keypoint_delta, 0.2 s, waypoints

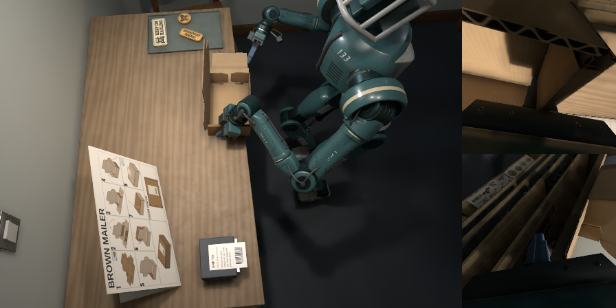R 69 1266 1012, -44 56 -70, -2 -79 -61, 0. L -47 1199 629, -49 87 1, 0 1 -100, 9. Base. Camera 2083, 0 91 41, 100 0 0

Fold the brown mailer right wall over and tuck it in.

R498474501500502502500494497 L500500500501500510501500492
